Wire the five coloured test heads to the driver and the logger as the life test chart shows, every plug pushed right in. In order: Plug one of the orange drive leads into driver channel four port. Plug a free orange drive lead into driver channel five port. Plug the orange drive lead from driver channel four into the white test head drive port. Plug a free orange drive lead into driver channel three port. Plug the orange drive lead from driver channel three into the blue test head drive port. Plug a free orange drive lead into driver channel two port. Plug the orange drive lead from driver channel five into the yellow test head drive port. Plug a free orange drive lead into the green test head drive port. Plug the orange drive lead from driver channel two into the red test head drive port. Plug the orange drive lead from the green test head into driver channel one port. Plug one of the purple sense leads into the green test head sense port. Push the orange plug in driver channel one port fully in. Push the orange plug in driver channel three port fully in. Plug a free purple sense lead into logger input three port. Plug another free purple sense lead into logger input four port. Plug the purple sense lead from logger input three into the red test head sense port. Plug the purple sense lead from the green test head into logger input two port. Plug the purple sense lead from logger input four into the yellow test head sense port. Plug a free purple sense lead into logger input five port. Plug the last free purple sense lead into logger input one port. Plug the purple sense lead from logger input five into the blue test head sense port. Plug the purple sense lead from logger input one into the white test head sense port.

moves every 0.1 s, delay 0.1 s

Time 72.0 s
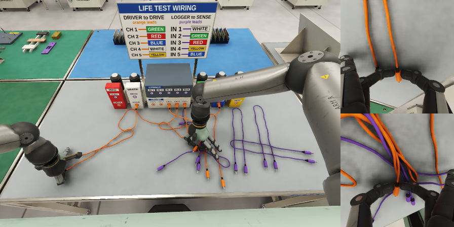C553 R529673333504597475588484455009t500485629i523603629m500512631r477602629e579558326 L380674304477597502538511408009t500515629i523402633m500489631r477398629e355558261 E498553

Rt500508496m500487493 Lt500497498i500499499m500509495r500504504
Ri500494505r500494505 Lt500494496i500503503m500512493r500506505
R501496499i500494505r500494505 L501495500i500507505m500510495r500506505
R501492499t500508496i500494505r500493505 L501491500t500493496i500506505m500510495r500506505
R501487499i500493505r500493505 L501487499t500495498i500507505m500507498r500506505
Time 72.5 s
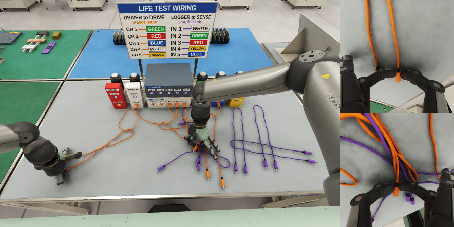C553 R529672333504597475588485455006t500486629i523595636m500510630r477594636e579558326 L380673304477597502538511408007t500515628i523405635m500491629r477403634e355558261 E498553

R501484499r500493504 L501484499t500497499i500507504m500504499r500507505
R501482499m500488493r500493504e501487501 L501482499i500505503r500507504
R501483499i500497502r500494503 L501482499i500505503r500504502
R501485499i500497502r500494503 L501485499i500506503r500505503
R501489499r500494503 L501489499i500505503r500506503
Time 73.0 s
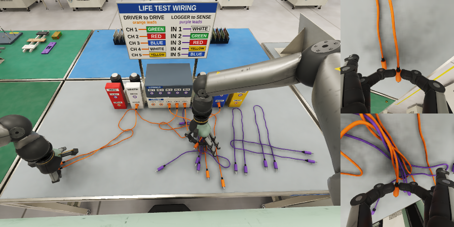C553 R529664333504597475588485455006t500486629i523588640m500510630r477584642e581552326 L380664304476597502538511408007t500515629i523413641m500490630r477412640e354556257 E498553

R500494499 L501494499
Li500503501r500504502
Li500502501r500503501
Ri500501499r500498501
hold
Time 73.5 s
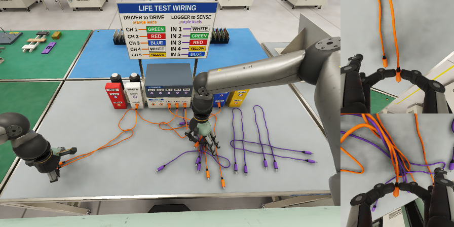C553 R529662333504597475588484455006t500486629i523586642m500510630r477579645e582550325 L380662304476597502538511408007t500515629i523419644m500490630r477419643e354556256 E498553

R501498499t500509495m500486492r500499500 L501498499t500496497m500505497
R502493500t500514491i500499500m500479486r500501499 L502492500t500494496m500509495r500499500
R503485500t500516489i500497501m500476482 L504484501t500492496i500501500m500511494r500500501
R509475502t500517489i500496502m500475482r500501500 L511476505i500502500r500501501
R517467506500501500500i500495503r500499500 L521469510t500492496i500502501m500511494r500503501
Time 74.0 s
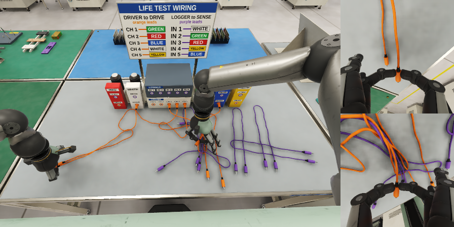C553 R530657333504597475588484455005t500487629i523584642m500510630r477579644e583548325 L381658304476597502538511408006t500515628i523420644m500491630r477419644e354555256 E498553

R529471511499507499500i500495503 L536472517500500500500i500502501
R538480515499515498500i500496502m500475481 L548478524500501500500t500490494m500514492
R537491515498522498500 L551487526501508501500i500502501r500501501
R532497513498528498500 L551492526502516501500t500492495m500512494e535467561
R527501510497530497500 L546497522503522501500e534467551
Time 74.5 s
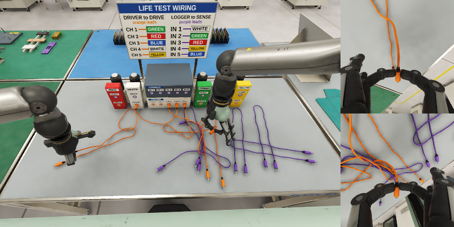C553 R546646340499596472573481434005t500487629i523579645m500510631r477577645e595541319 L403647316477597506530513405006t500514629i523422645m500491630r477422645e361551276 E498553

R526503509497531497500 L543498521504526501500t500491495m500513493e529485538
R525505508497531498500 L543504518504528499500t500492496m500512494e523500528
R525505509497531498500 L543504520505528499500t500490494m500514492
R525506510497531499500 L542504521505528499500t500489493m500516490r500500499
R525507510497531499500 L543506521504528498500t500487492m500519488
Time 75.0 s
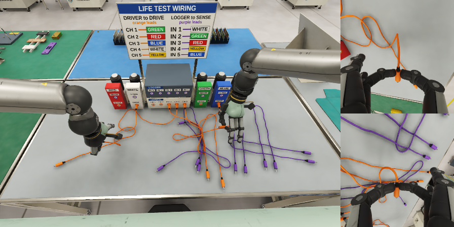C553 R559649346486595471522474406005t500487629i523579645m500510631r477578645e606546313 L428648328483596524480520404006t500514629i523423645m500491631r477423646e376543298 E498553

R524506510497531499500 L541506521504527498500t500486490m500521485
R524506510497531500500 L541506521504528497500t500484489m500523483r500499500
R524507511497530501500 L540506521504528497500t500484488m500524482
R523507511497530501500 L540506522504528496500
R523507512498531501500e513508487 L540506523504528496500
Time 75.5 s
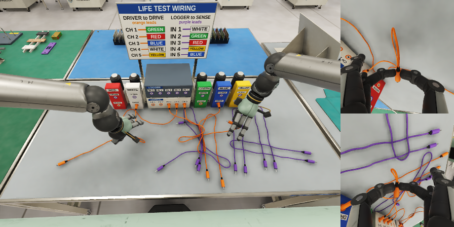C553 R572653353470593478466468412005t500487629i523579645m500510631r477578645e615553306 L451652341502594534435528429006t500514629i523423645m500491631r477422645e384548305 E498553

R522507513498531501500 L539507523503528496500
R521508513498530502500 L538508523502527495500
R520509514498530503500 L537508525502527495500e513508510
R518510516498531503500 L536509527502528495500e519506512
R515510519498531502500 L534511529501528495500
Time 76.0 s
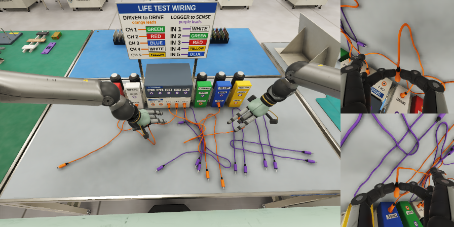C553 R584658362457590495425462447005t500487629i523579645m500510631r477578645e622558298 L473656354527591531411535472006t500514629i523423645m500491631r477422645e391553310 E498553

R511513524499528502500 L526515534501525495500
R507515530500525502500 L518518540501521495500
R503511532500515502500 L509513538500513497500
R501507530501506501500 L504508532500506499500
R499503521 L501503521t500485490m500523484e518504506
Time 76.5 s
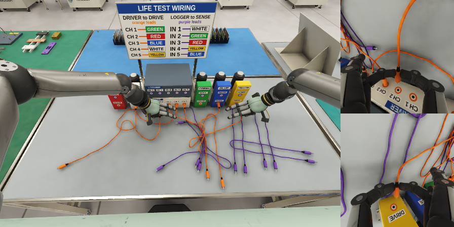C553 R589665377455588511411457483005t500487629i523579645m500510631r477578645e620566299 L485664374542589518409542506005t500514628i523423645m500491630r477422645e405559317 E498553

R499500511 L499500512t500488493i500502501m500518489r500502501e511501503
R499497504 L498498505t500492495i500503501m500512493r500504501e506501502
Li500501500m500511494r500502501e503503501
hold
Lt500492495i500498499r500498499
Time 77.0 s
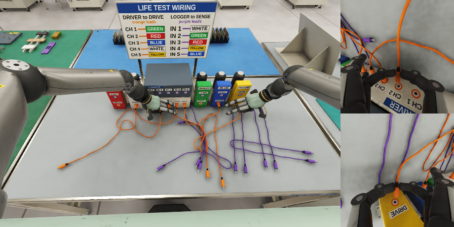C553 R589665382455588512411457483005t500487629i523579645m500510631r477578645e614567304 L485664379542589518409542507006t500514629i523425646m500491631r477425646e410560319 E498553

hold
R499499499
hold
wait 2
R498499498 L498500498
hold
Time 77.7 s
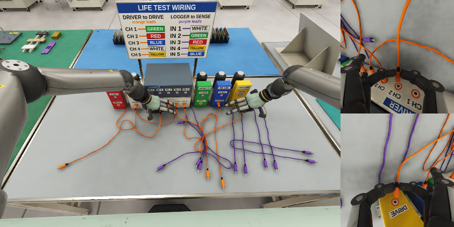C553 R589665382455588512411457483005t500487629i523579645m500510631r477578645e614567304 L485665379542589518409542506006t500514629i523423645m500491631r477423645e409560319 E498553

L498499498
hold
hold
R499499501499501500500 L500500502499499499500
R499499504499502500500 L501500505497498499500
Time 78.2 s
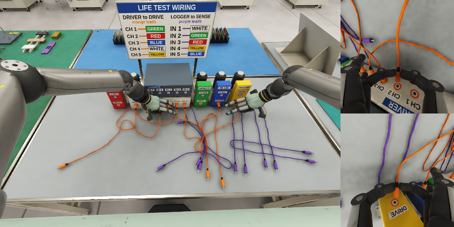C553 R588666382455588512411457483005t500487629i523579645m500510631r477578645e614567304 L485665378542589518409542506006t500514629i523423645m500491631r477423645e409560318 E498553

R498499506499502499500 L500500506497498500500
R498499507 L500500507498498500500
R499499506 L500500506
R499499504 L499499505
R499498503
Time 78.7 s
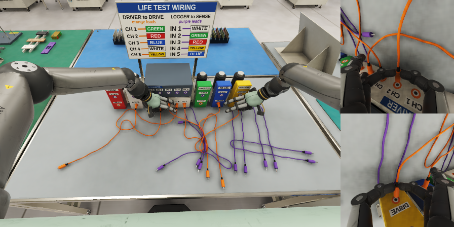C553 R588666386456589512411458486005t500487629i523579645m500510631r477578645e610568308 L485665382542589516409542502006t500514629i523423645m500491631r477423645e413561319 E498553

R499498503t500516490i500499500m500474480r500500501 L499499500
R499498502 L499498501
R499497501500501500500 L499498503
R499497502 L499498504
R499498504500500500500 L499499504500501500500
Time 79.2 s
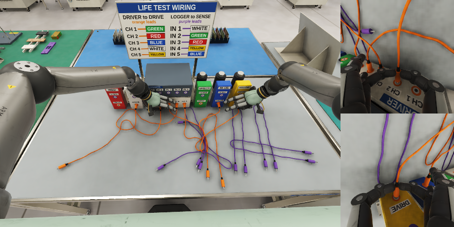C553 R588666388456589512411457486005t500487629i523578645m500510631r477578645e607568310 L485665384542589516409542502006t500514629i523423645m500491631r477423645e414562320 E498553

R499498506 L498498507502504501500
R499497508 L498498508504507502500t500490494i500499500m500514492r500499500
R499497509 L499497510503505501500t500489492m500517489
R499497510 L499497511t500487491m500519487
R498497509 L499497511t500486490m500521485
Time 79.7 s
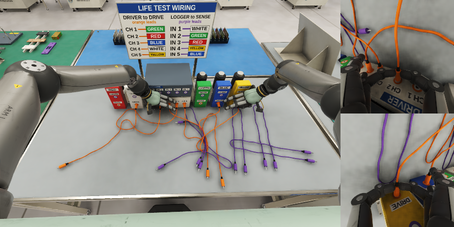C553 R589666391456589511411457487005t500487629i523578645m500510631r477578645e602569314 L485665387542590515409541509006t500514629i523422645m500491631r477422645e417562322 E498553

R499497509t500516489m500475481 L499497510t500484489m500523483
R499497509 Lt500484488m500524482
R499497508
R499497504 L500497505
R499498501 L500497502
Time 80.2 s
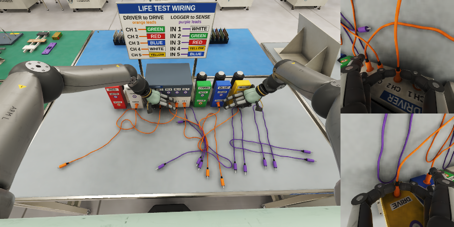C553 R589666392456589511411457487005t500487629i523578645m500510631r477578645e599570317 L485665388542590515409541509006t500514629i523422645m500491631r477422645e418562323 E498553

R498498498 L500498499e499495500
R498498496 L500498497
L500498496
hold
hold
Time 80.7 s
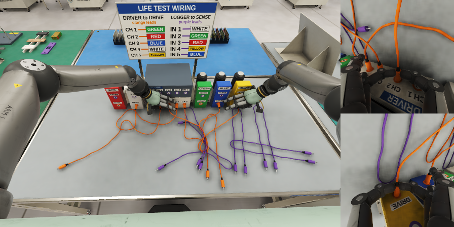C553 R589666390456589512411457487005t500487629i523578645m500510631r477578645e604569312 L485666386542590516409541509006t500514629i523422645m500491631r477422645e416561320 E498553

hold
hold
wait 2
Rt500514490m500477483 Lt500485490m500522485
Rt500507496m500488494 Lt500493496m500511494
Rt500499500m500499500 Lt500501500m500501500
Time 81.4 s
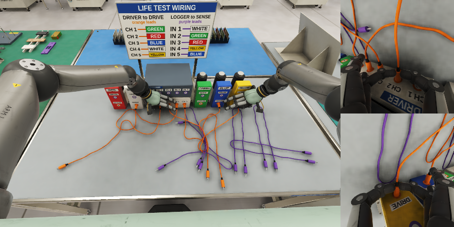C553 R589666389456589512411457486005t500487629i523578645m500510631r477578645e604569311 L485665386542590516409541509006t500514629i523422645m500491631r477422645e416561320 E498553

Rm500501500 Lm500499500
hold
Rt500499499m500501499 Lt500501499m500499499
Rt500498500m500501500 Lt500502499m500498499
Rt500494500i500505498m500506500r500505498 Lt500506499i500495498m500493499r500495498
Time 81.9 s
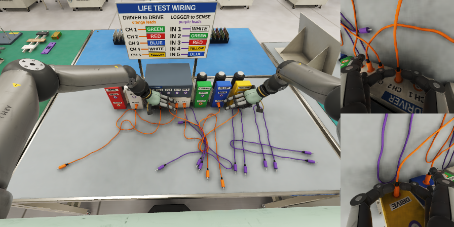C553 R589666390456589512411457486009t500485629i523578645m500512631r477578645e604569312 L485665386542590515409541510010t500516629i523422645m500489631r477422645e416561320 E498553

Rt500491500i500513493m500510500r500514492 Lt500507500i500486492m500491500r500486492
Rt500493499i500514492m500508499r500517489 Lt500505500i500485491r500485491
Rt500497499i500516490m500503499r500516489 Lt500501500i500487491m500496500r500487491
Ri500512491r500512491 Li500488491r500488491
R499498497t500501500i500510492m500499500r500508494 Li500491493
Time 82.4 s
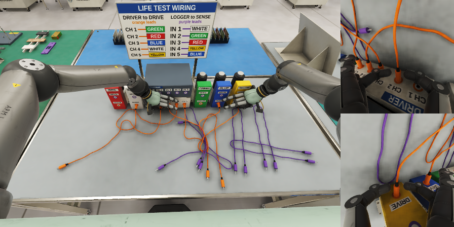C553 R588666390456589512411457486025t500478629i523595635m500520630r477596635e604569312 L485665385542590515409541510024t500522629i523407636m500480631r477407636e416561320 E498553

R500494494r500505496 L497496497r500494496
R503489489 L496492493i500496497r500496497
R503484478 L494488485
R502480465r500501499 L491485476
R497480454500495500500 L489483467500498500500r500498498
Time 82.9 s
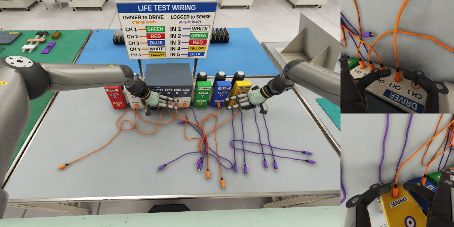C553 R590661383456589512410458486023t500478629i523598633m500519630r477602630e612566306 L483662381542590516409541510023t500521629i523398629m500480630r477399631e412558319 E498553

R491484449500487499500e527486471 L489484458500496500500
R488490455501479498500 L485488456500491501500
R488495465501472498500 L480493458499485502500e472491486
R488498472501468498500 L475494464499480503500
R488498476501467498500 L470495469499478504500
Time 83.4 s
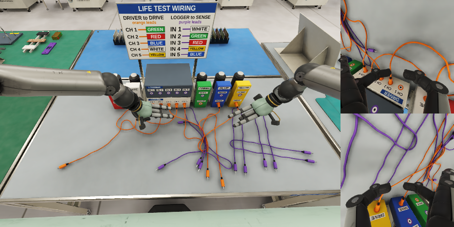C553 R586656360457590498420461455023t500478629i523599633m500519630r477602629e626560293 L475655360536590523408538493023t500521629i523398629m500480630r477399631e394552312 E498553

R488498475501468498500 L467496472499478503500
R488497474502467498500 L464495473499477503500
R487498475503468498500 L463495475499477504500
R487499475503468498500 L462496476498476504500e487494489
R487499476503468499500 L463497478498477503500e488494490
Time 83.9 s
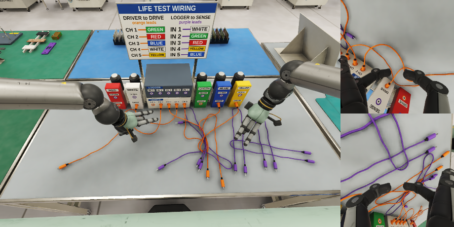C553 R580655347469593479460467414023t500478629i523599633m500519630r477602629e623556297 L456653346517593533418532453023t500521629i523398629m500480630r477399631e381551302 E498553

R487499476503467500500 L462497479498477503500e488495489
R487499476503468500500 L461497480497477503500
R487499475503468500500e493491509 L461497480497477503500
R486499476503468501500 L461496480497477503500
R486500476503469501500 L461497481497477503500
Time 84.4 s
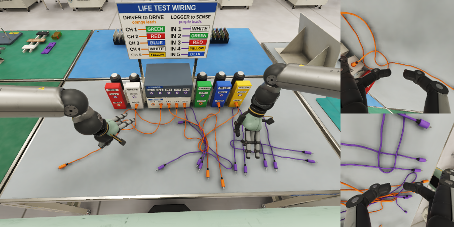C553 R573655333486594470519473405023t500478629i523599633m500519630r477602629e620551301 L434651335498595532445526421023t500521629i523398629m500480630r477399631e373547295 E498553

R486500476503468501500 L461498481496476502500e490497488
R487500476503468502500 L460498481496476502500e489495485
R487500476502469503500 L460498482497477502500e488497483
R487500476502468503500 L461500481496477501500
R486501476502467503500 L460501481496477501500
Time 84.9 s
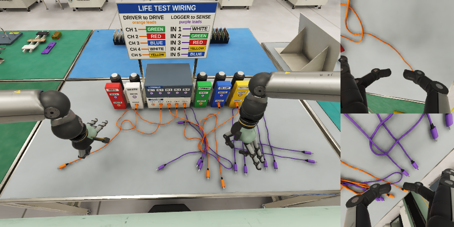C553 R566656321500596471571480433023t500478629i523599633m500519630r477602629e617550304 L412651325483596521485519403023t500521629i523398629m500480630r477399631e366546285 E498553

R487502476502468503500 L460503482496477501500
R487502476501468503500 L460505482496477500500
R487503476501468503500 L460508481497479500500
R486504475500469504500 L463512482498484500500
R485506473500470504500e484503513 L465517483498488500500
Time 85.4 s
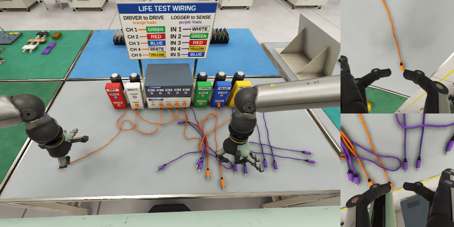C553 R559658308511597478598486487023t500478629i523599633m500519630r477602629e612550309 L390654315478597506526512404023t500521629i523398629m500480630r477399631e358549270 E498553

R485510472500476503500 L473521486499493500500
R486514474500486502500 L484521491
R490515481499493501500 L493516496
R496512491 L499510498500500501500
R499508496 L501505499e501505503
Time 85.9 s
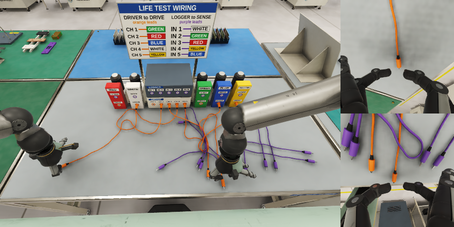C553 R553664296514597481598489519023t500478629i523599633m500519630r477602629e604555315 L379664310477597503534510407023t500521629i523398629m500480630r477399631e355553262 E498553

hold
hold
L501499499
hold
hold
R502500500
